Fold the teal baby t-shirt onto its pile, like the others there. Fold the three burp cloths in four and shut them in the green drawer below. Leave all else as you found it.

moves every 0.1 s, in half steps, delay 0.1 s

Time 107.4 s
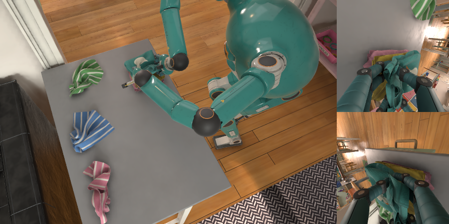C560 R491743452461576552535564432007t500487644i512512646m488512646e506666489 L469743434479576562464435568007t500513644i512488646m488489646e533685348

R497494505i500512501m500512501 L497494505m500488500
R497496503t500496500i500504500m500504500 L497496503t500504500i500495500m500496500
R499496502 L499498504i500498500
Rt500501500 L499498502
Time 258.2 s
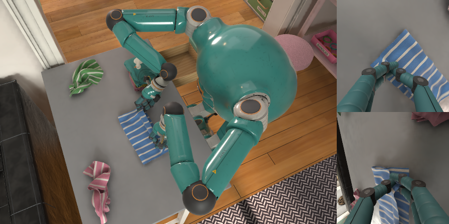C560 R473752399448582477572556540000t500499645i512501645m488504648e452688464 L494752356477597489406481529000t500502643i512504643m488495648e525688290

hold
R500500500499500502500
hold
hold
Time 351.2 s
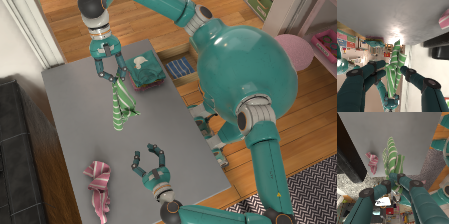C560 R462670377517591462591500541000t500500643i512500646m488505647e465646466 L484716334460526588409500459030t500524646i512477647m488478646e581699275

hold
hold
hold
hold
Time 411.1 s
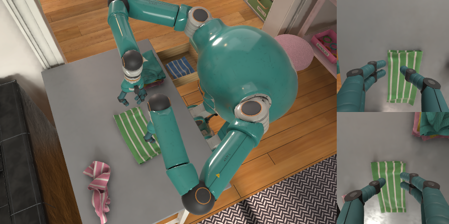C560 R467735398491599491587512547031t500476645i512523646m488523646e454677476 L495736355498600496413496452030t500524646i512477647m488477647e525690291

L500500500
hold
R499502498500496500500 L500500500500498500500
R493502496502490501500 L499500502501492498500
R486500490502484499500 L497500503502482499500
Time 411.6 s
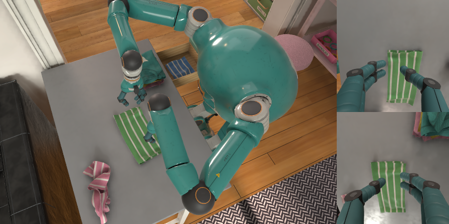C560 R466736398492599491586512550031t500476645i512523646m488523646e454677476 L495736355498600496414496449030t500524646i512477647m488477647e525690291

R479500486504474499500 L497502505502474501500
R476502481504468499500 L496502507502468501500
R477504477507464498500 L496502509502464501500
R477504477507464498500 L494504509502462501500
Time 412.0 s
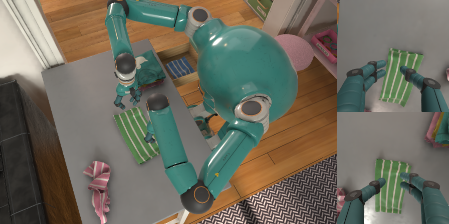C560 R462736394495600493573509568031t500476645i512523646m488523646e453679472 L494736357499600497427497431030t500524646i512477647m488477647e524690292

R479504476506464500500 L493506511502462501500
R484506475504464499500 L493506511502464499500
R488506476505462497500e500498469 L493504513502464499500
R490506477507462498500e500498467 L493506513502462501500
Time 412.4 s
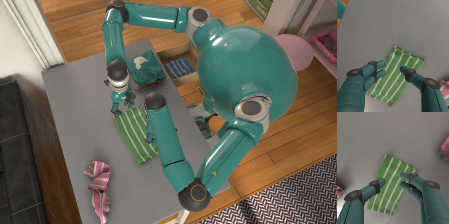C560 R458737389499600496551504586031t500476645i512523646m488523646e453680465 L493737359500600498449499414030t500524646i512477647m488477647e522691293

R490506477506464500500 L492506514502462501500
R494508476504464499500 L492508514502464501500
R498506477502462499500 L492508514502464501500
R500508477503462497500 L494508515501464502500
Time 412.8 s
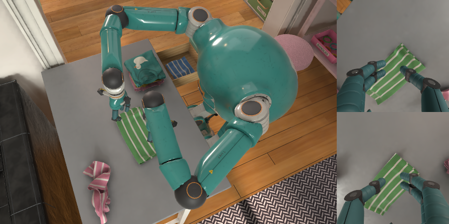C560 R457738384500600499526500597031t500476645i512523646m488523646e453681459 L491739362500600500475500403030t500524646i512477647m488477647e519692295

R502510476503464495500 L492510516500464506500
R505512474502464494500 L489512518500464506500
R508514471502464494500 L489514520500464506500
R508518469502462494500 L488516522500464506500
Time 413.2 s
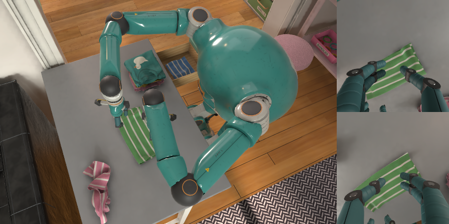C560 R458741378505600502499498600031t500476645i512523646m488523646e454683452 L489741366496600499502499400030t500524646i512477647m488477647e517693298

R511520468502462494500 L488518524500464506500
R511520466502464494500 L486520523500462506500
R514520464501464496500 L486520523500464506500
R516520463501464496500 L486520523500466506500e482506520
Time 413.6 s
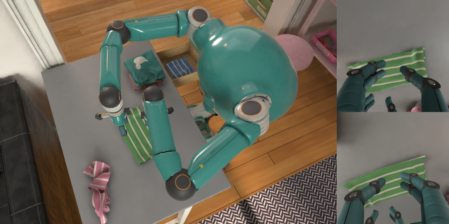C560 R460745371508600505471498596031t500476645i512523646m488523646e456687443 L486745371491600498529500404030t500524646i512477647m488477647e512696302

R516520465501468496500 L486520523500468506500
R512516472501474496500 L489516520501474504500
R509512482501482496500 L493512513499482502500
R505506489501490498500 L494506507499490502500
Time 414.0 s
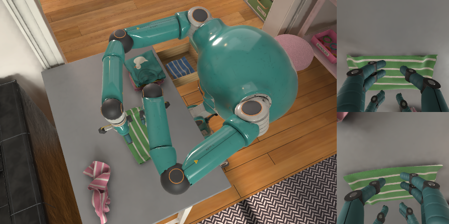C560 R463749365510599508453498588031t500476645i512523646m488523646e458689435 L483749375489599496547502411030t500524646i512477647m488477647e509698306

hold
hold
hold
R500504500 L500504500
R500510500 L501510498
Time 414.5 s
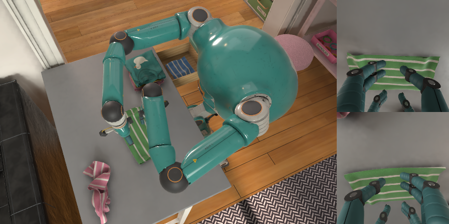C560 R463749364510599508451498587031t500476645i512523646m488523646e458690434 L483749375488599496548502412030t500524646i512477647m488477647e509698307

R502518501 L501518498
R501524502 L503522497
R499524502 L503524497
R499522502 L501522496
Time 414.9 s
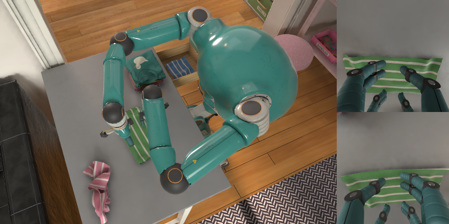C560 R463753365510599508452498587031t500476645i512523646m488523646e458692435 L483753375488599496548502412030t500524646i512477647m488477647e510701306

R500516500 L501518498
R500510500 L500512500
R500506500t500504499i500497499m500497499
Rt500507498i500495499m500495499
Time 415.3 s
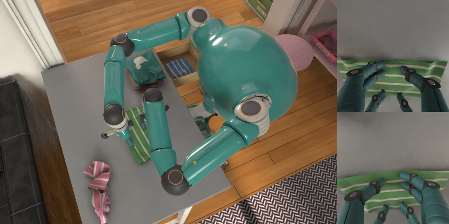C560 R463755365510599507452498587030t500476645i512523646m488523646e458693435 L483755375488599496548502412030t500524646i512477646m488477647e510702306

Rt500508498i500494499m500494499
Rt500505499
Rt500503500i500496500m500497500 Lt500496500i500502501m500504500
Rt500510497i500491498m500492498 Lt500495500i500504501m500505500
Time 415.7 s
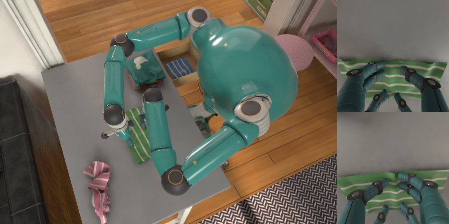C560 R463756365510599508452498587017t500483643i512518645m488518645e458693435 L483755375488599496548502412030t500524646i512477646m488477647e510702306

Rt500518492i500485495m500485495 Lt500495500m500505500
Rt500519491i500484495m500484494 Lt500495500i500505500m500505500
Rt500513494i500488496m500487496 Lt500495500i500505500m500505500
Rt500511495i500490497 Lt500495500i500505500m500505500
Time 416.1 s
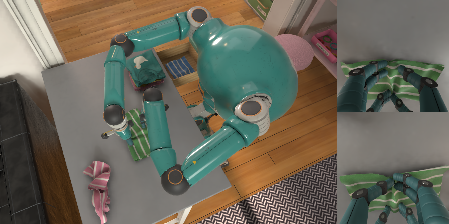C560 R463756365510599508452498587000t500495639i512507642m488509643e458693435 L483755375488599496548502412019t500518646i512482646m488483647e510702306

Rt500512495m500488496 Lt500495500m500505500
Rt500513494i500489496m500488495 Lt500495500i500504501m500505500
Rm500487494 Lt500494500i500504501m500505500
Rt500514493i500488495m500486494 Lt500494500m500506500
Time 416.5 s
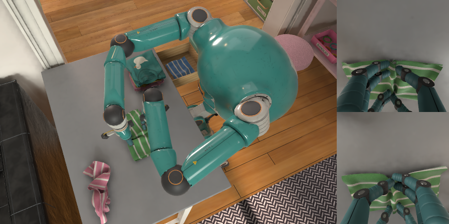C560 R463756365510599508451498587000t500495641i512507643m488508644e458693435 L483755375488599496548502412009t500513646i512486646m488489647e510702306

Lt500494499i500505500m500506499
Ri500488495 Lt500494499i500505500m500506499
Rt500515492i500487494m500485493 L502508499t500494499i500504500m500506499
Lt500495500i500504501m500505500
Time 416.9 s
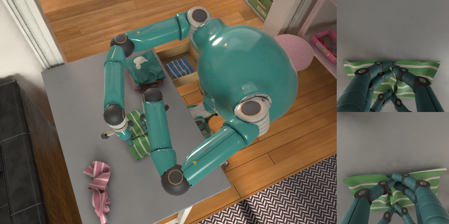C560 R463756365510599508451498587000t500496641i512506644m488508644e458693435 L483755375488599496548502412000t500508646i512491646m488494647e510702306

Lt500499499i500499500m500504499
Lt500489495i500507497m500509496
Lt500480489i500515494m500516492
Lt500473484i500520491m500522488
hold
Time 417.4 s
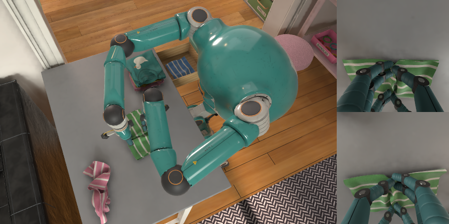C560 R463756365510599508451498587000t500496641i512506644m488508645e458693435 L483755375488599496548502412000t500506646i512494645m488495647e510702306

Lm500521489
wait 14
R500492500 L502496499
R500480500 L502484499
R499462498 L501466498
R499446498 L500448500
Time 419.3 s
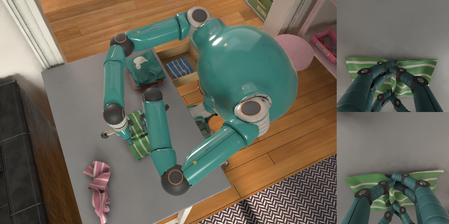C560 R463752365510599508451498587000t500496641i512506644m488508644e458691435 L483752374488599496548502412000t500504645i512495645m488496647e510700306

R500438500 L500438500
R499436502 L500436500
R500436500 L500434500
R500436500 L500436500e497454505
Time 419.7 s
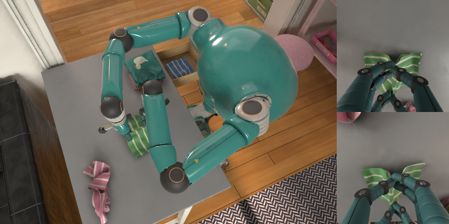C560 R463740365510599507452498587000t500496641i512506644m488508644e459684435 L483740374488599496548502412000t500504645i512495645m488496647e509692306

R500436500m500485493 L500436500e501434502
R500436500 L500436500e503436503
R500440500e508464494 L500442500e503454505
R500448500t500515491e507466498 L500450500e503464503
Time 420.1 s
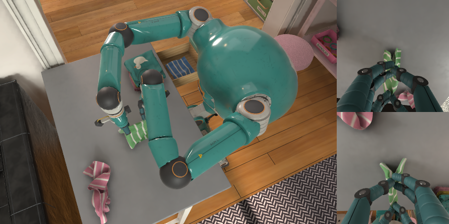C560 R463726365510599507451498587000t500496642i512506644m488508645e460677434 L483726374488599496548502412000t500504645i512495645m488496647e509680307

R498462499 L500462500e503468503
R500478500e503492495 L500476500e503474503
R500490500e502496501 L498488499
hold
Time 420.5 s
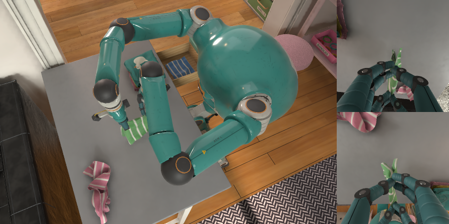C560 R463719365510599508451498587000t500496641i512506644m488508645e461673434 L483719374488599496548502412000t500504645i512495645m488496647e510675307

hold
hold
hold
hold
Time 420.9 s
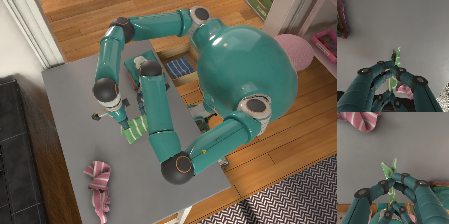C560 R463719365510599508451498587000t500496641i512506644m488508645e461673434 L483719374488599496548502412000t500504645i512495645m488496647e510675307

hold
hold
hold
hold
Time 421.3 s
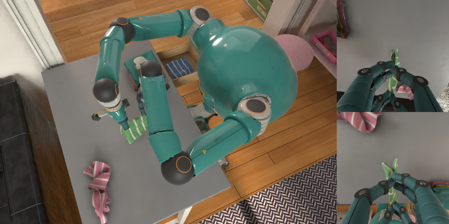C560 R463719365510599508451498587000t500496641i512506644m488508645e461673434 L483719374488599496548502412000t500504645i512495645m488496647e510675307

hold
hold
hold
hold
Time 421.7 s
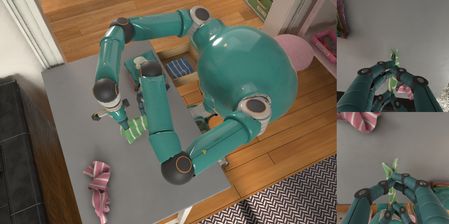C560 R463719365510599508451498587000t500496641i512506644m488508645e461673434 L483719374488599496548502412000t500504645i512495645m488496647e510675307

hold
hold
hold
hold
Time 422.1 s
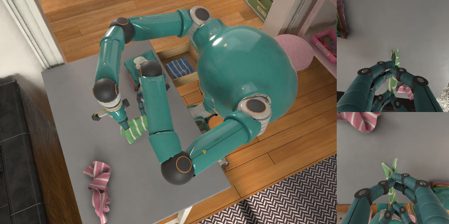C560 R463719365510599508451498587000t500496641i512506644m488508645e461673434 L483719374488599496548502412000t500504645i512495645m488496647e510675307

hold
hold
hold
hold
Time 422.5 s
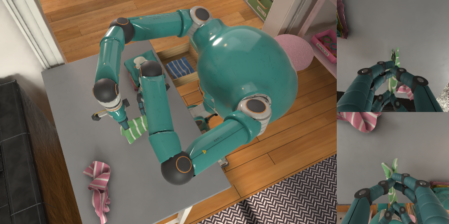C560 R463719365510599508451498587000t500496641i512506644m488508645e461673434 L483719374488599496548502412000t500504645i512495645m488496647e510675307

hold
R498494508500506500500 L501494504500504500500
R497488518500512500500 L501488511500510500500
R495482526498516499500 L500484515498516499500
R494482530498520499500 L499482518498520499500
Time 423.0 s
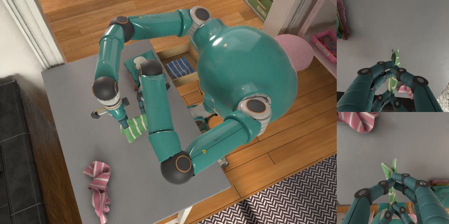C560 R463717367510599507456498590000t500496641i512506644m488508645e459672437 L483717376488599496544502410000t500504645i512495645m488496647e509674309

R493478535500524500500 L501478521500524500500e493482517
R494476540500526500500 L501476521500526500500e499472512
R493472542500526500500e494474548 L498474522500528500500e500466515
R493472544501528498500e497466551 L498474524500528500500e497474520
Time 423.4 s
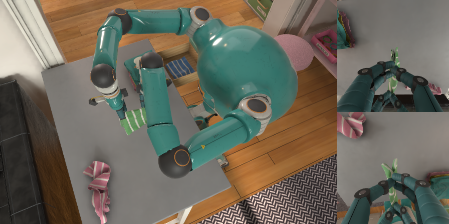C560 R461712375511599504473499596000t500496641i512506644m488508645e457669447 L483712380488599498527501404000t500504645i512496645m488496647e508669312

R492472545501530498500e498470553 L498474524500528500500e494480521
R494472546498530499500 L497472526500530500500e489488524
R494472546500530500500 L497470526500530500500e490490522
R496472547500528500500i500487494 L498474524498528499500
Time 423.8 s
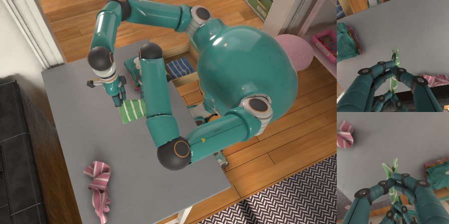C560 R460706385512599501494500600000t500496641i512506644m488508645e457663458 L482706386488599500505501400000t500504645i512496645m488496647e507666316

R496474545500528500500 L496474522500528500500
R496474540500526500500 L496476522500526500500e497480520
R497478536500524500500m500485493 L495478519500522500500e504468516
R498480532500520500500 L495480517500522500500e502474517
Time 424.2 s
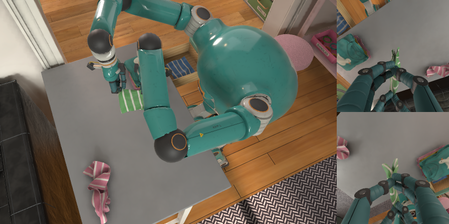C560 R459701394512599499515500599000t500496642i512506644m488508645e458661468 L482701390488599502486500401000t500504645i512496645m488496647e506661321

R499482529501518498500 L496484515500518500500e499488512
R498486522501514498500t500516491i500487494 L497486512500514500500
R499492512500508500500 L498492506500508500500
hold
